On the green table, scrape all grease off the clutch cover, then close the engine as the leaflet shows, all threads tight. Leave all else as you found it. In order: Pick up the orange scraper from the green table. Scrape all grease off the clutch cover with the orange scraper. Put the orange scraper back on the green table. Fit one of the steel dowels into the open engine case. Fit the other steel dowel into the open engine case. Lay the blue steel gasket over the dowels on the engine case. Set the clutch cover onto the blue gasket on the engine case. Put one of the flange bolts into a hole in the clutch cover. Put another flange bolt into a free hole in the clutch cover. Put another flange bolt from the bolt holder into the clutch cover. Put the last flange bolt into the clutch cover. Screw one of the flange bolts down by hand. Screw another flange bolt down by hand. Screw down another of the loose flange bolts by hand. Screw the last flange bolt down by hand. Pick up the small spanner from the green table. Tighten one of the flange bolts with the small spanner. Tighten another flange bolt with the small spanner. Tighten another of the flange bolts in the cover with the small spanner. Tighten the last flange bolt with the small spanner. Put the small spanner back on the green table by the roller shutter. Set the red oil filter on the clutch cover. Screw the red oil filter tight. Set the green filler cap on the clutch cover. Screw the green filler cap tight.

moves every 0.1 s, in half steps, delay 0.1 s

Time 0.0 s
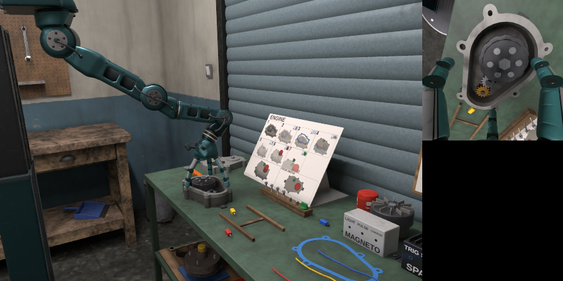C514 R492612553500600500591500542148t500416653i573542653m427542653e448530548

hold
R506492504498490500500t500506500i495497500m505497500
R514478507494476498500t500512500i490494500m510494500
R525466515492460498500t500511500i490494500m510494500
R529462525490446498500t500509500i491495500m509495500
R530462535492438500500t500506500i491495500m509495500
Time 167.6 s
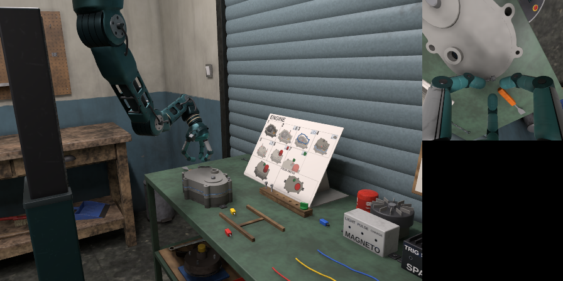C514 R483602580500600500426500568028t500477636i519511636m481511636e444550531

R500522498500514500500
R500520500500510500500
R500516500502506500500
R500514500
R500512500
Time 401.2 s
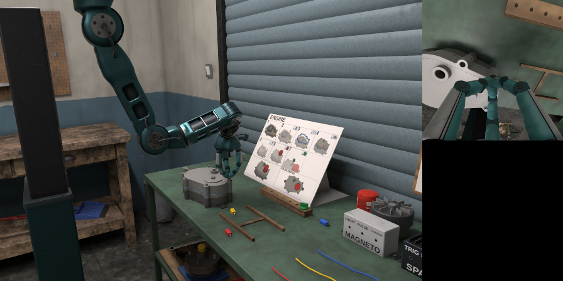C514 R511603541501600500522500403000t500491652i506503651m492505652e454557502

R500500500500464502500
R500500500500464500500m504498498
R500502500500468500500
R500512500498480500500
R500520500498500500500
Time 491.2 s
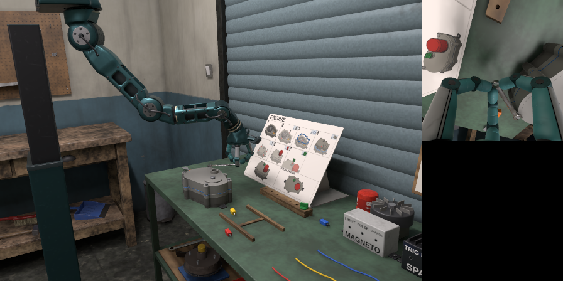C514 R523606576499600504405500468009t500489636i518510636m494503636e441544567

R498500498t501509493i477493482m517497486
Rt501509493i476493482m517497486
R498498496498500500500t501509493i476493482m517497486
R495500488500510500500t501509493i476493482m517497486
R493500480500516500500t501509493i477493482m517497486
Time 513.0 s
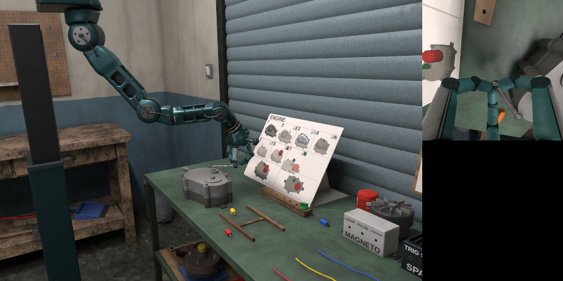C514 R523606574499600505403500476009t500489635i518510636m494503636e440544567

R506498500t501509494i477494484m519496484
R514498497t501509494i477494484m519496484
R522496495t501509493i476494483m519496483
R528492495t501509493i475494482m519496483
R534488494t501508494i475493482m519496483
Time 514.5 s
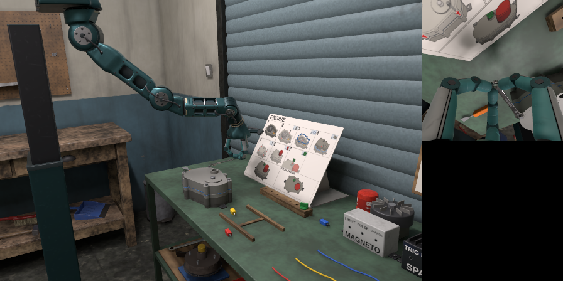C514 R523605598496600502444499417009t500489635i517510636m494504637e451534574

R464498546500456500500t501508494i477495484m520495482
R460498542500456500500t501508494i477495484m520495482
R468500532502464502500t501508494i477495484m520495482
R487500513t501508494i477495485m520495482
Rt501508494i477495485m520495482
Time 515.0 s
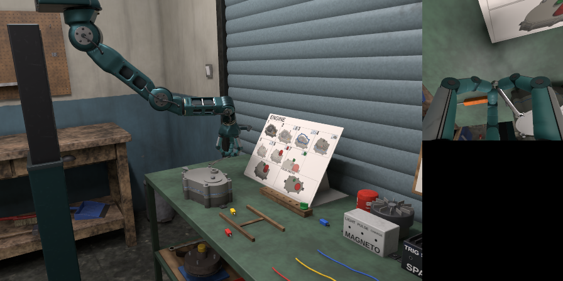C514 R515605607495600501474499403009t500489635i517510636m494504637e450535578

Rt501508494i477495485m520495482
Rt501508494i477495485m520495482
Rt501508494i477495485m520495482
Rt501508494i477495485m520495482
Rt501508494i477495485m520495482
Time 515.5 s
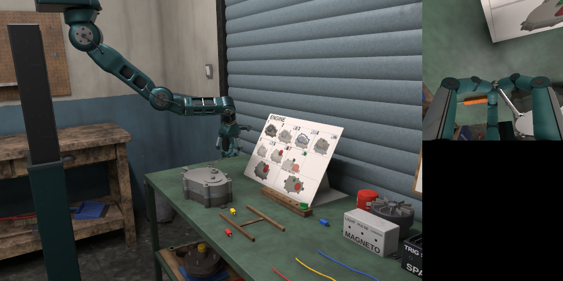C514 R515605607495600501474500404009t500489635i517510636m494504637e450535578

Rt501508494i477495485m520495482
R492502506498494500500t501508494i477495485m520495482
R483504519498482500500t501508494i477495485m520495482
R481504523498482500500t501508494i477495485m520495482
R489502513500490500500t501508494i477495485m520495482
Rt501508494i477495485m520495482
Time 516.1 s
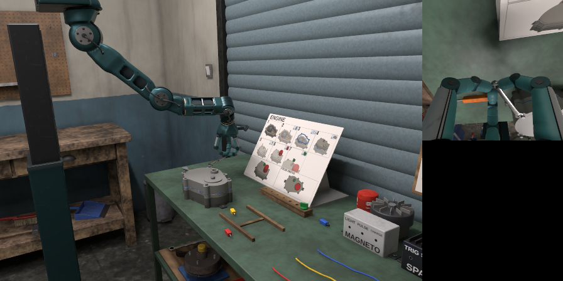C514 R513606610495600500482499402009t500489635i517510636m494504637e449535579

R500500500500500500500t501508494i477495484m520495481
Rt501508494i477495484m520495481
R502500498t501508494i477496485m520495481
R500500496t501508494i477496485m520495481
R500498494t501508494i477496484m520495481
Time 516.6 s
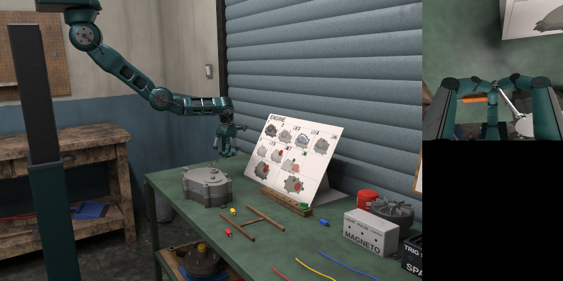C514 R512606610495600500484499401009t500489635i517510636m494504637e449535580

R498500492t501508494i477495484m520495481
R496500490t501508494i477496484m520495481
R496500490t501508494i477496485m520495481
R496500490t501508494i477496485m520495481
R496500490t501508494i477496485m520495481
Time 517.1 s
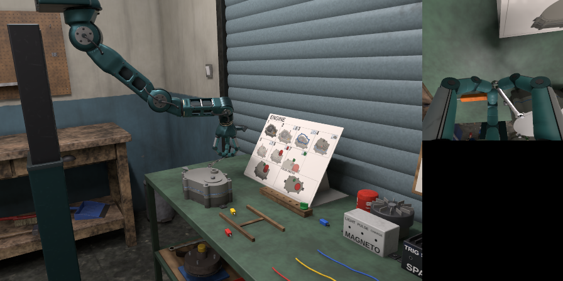C514 R512606609495600500484499401009t500489635i517510636m494504637e448537578

R496500490t501508494i477496484m520495481
R496498490t501508494i477496484m520495481
R496500490t501508494i477496485m520495481
R496500494t501508494i477496485m520495481
Rt501508494i477496485m520495481
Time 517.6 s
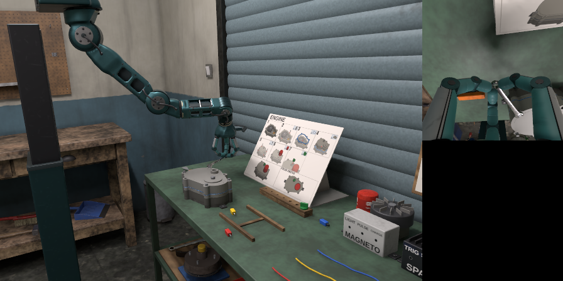C514 R511606606495600500484499401009t500489635i517510636m494504637e446538577

R498500496t501508494i477496485m520495481
Rt501508495i477496485m520495481
Rt501508495i477496485m520495481
Rt501508495i477496485m520495481
R500500494t501508495i476496485m520495481
R504502494t501508495i476496485m520495481
R506502492500502500500t501508495i476496485m520495481
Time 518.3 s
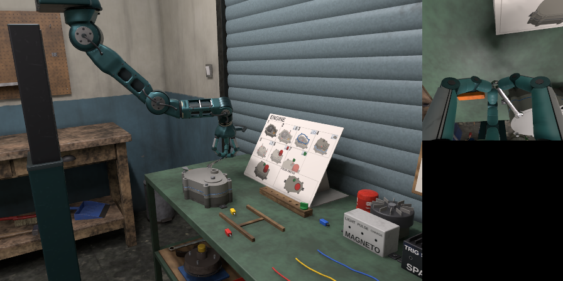C514 R511606606495600500484499401009t500489635i517510636m494504637e446538577

R508500490500504500500t501508494i476496484m520495480
R510502490500508500500t501508494i477496485m520495481
R510502490498510500500t501508494i477496485m520495481
R510502490498510500500t501508494i477496485m520495481
R509502488500510500500t501508494i476496484m520495481
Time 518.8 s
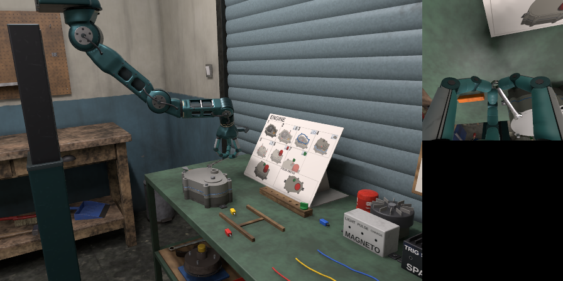C514 R513606604495600500477498403009t500489635i518510636m494504636e448537576

R509500488500510498500t501508494i476496484m520495481
R509500486500510498500t501508494i477496485m520495481
R511500485500510500500t501508494i477496485m520495481
R513500483500510500500t501508494i476496484m520495481
R515500481500512498500t501508494i475495483m520495481
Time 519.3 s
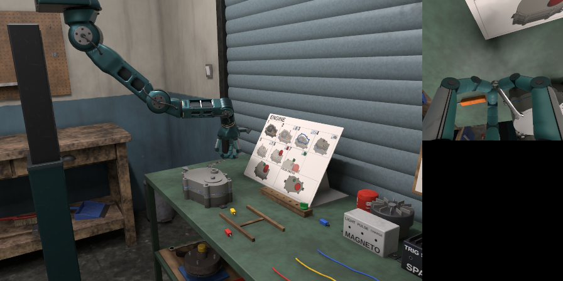C514 R514606603494600501468499405009t500489635i517510636m494504636e448537575

R515500479500512498500t501508494i476495483m520495481
R517500477498512500500t501508494i476496484m520495481
R517500475498512500500t501508494i476496484m520495481
R515500477500512498500t501508494i476495483m520495481
R513500477500512498500t501508494i476495483m520495481
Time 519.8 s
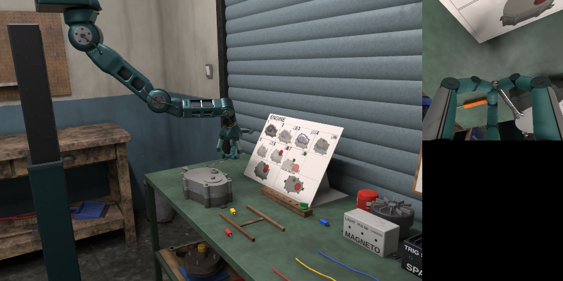C514 R517606601494600501459499409009t500489635i517510636m494504636e448537574

R513500475498512498500t501508494i476496483m520495481
R513502477498512500500t501508494i476496484m520495481
R513502477500512500500t501508494i476496483m520495481
R513500475500510498500t501508494i475495483m520494481
R513500475498510498500t501508495i476496484m520494481
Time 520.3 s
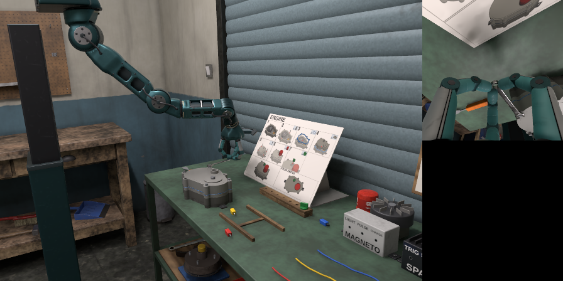C514 R518607599495600502450499413009t500489635i517510636m494504636e448537574

R511500473498512498500t501508494i476496484m520494481
R511500473500512500500t501508495i476496484m520494481
R511502473500512500500t501508494i475495483m520494481
R511502473498512500500t501508494i475496483m520494481
R511500473498512498500t501508494i476496484m520494481
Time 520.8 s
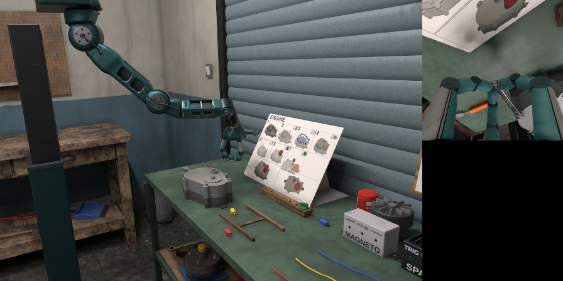C514 R520606596495600502442499419009t500489636i517510636m494504636e448538573

R509500472498512498500t501508494i476496484m520494481
R509500472500512498500t501508495i476496484m520494481
R509502474500512500500t501508494i475496483m520494481
R507502472498510500500t501508494i475496483m520494481
R507500472498510500500t501508495i476496484m520494481
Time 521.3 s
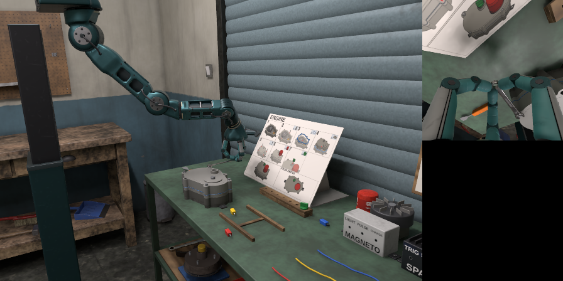C514 R521606593495600503433499426009t500489636i517510636m493504636e447538572

R507500472498512500500t501508494i476496484m520494481
R507502472498512500500t501508495i476496484m520494481
R507502470500512498500t501508494i475495483m520494481
R505500470500512498500t501508494i475495483m520494481
R504500466498512498500t500513490i481489485m517490482
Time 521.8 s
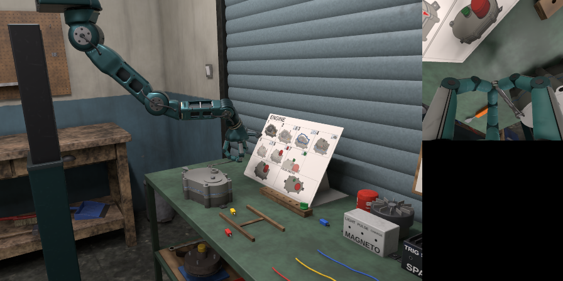C514 R522606591496600504427499432009t500489636i517510636m493504636e447539571

R506502464498512500500
R500500494500498500500
R500500494
hold
R501502488498500500500
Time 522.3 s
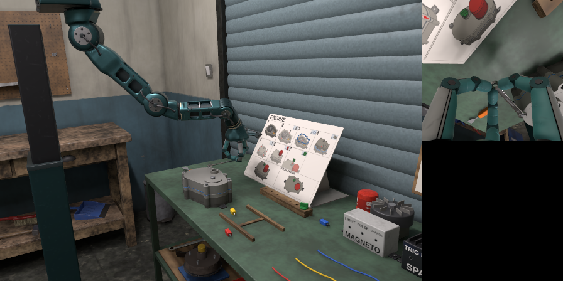C514 R522606591496600504425500434009t500489636i516509636m492504637e446539571

R500502490
hold
R500502490498498500500
R499504486498492500500
R497506484498486500500
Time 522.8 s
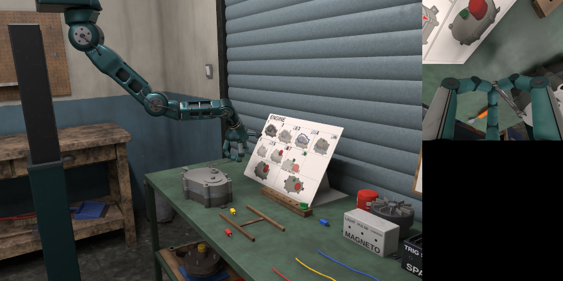C514 R522606591496600503426499433009t500489636i516510636m493504637e446539571

R497504482498488500500
R499504480498496500500
R499502478498502500500
R501500474
R501502474500502500500
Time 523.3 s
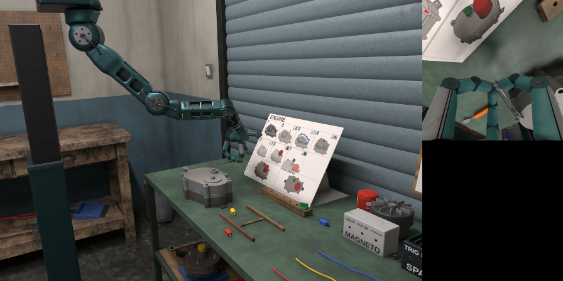C514 R522607591496600502429499429009t500489636i517510636m493504636e447538571

R501504472
R501502470498504500500
R500502468
R502502466
R500498492500500500500 B500500500
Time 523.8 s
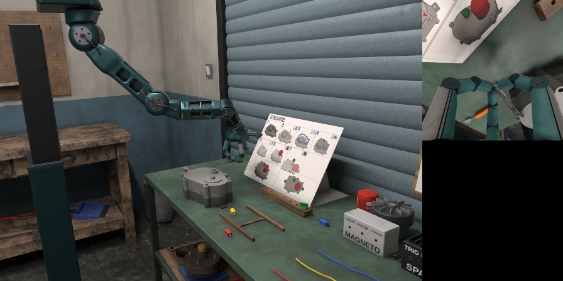C514 R522607591496600503428499431009t500489636i516510636m493504637e447539571

hold
hold
hold
hold
hold
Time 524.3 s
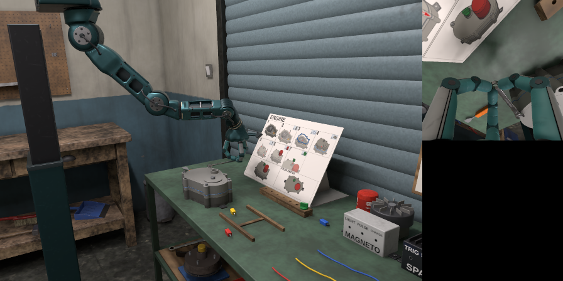C514 R522606591495600503428499431009t500489636i517510636m493504637e447539571

R496498494500494500500
R492496500500486500500
R498498504
R506500506
R514498507
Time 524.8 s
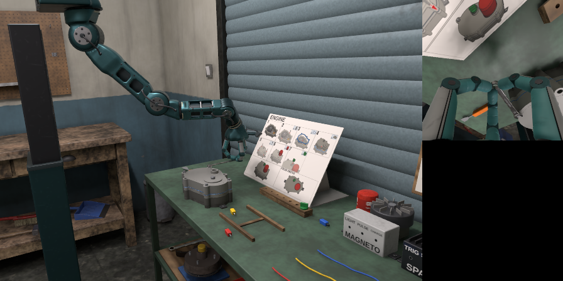C514 R522606592495600503432499426009t500489636i517510636m493504637e447538572

R521494511
R525490513
R525490513
hold
hold
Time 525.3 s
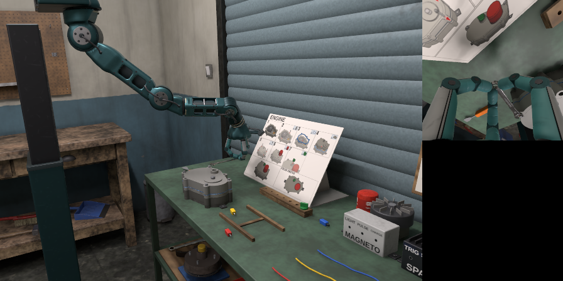C514 R525605594495600503432499426009t500489636i517510636m493504637e452533573

R498498500
hold
hold
R502482500
R502462496
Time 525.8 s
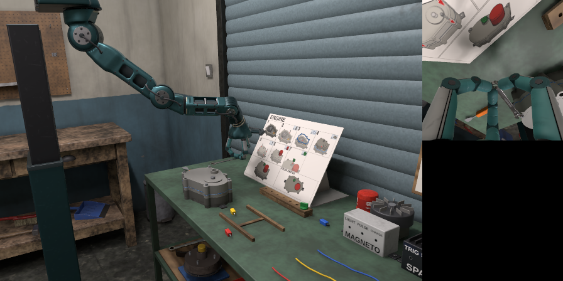C514 R526605595496600503433499426009t500489636i517510636m493504637e452533573

R505454470502498502500
R505458438502498506500
R508474412502502506500
R507494396500506504500
R505506390498510502500
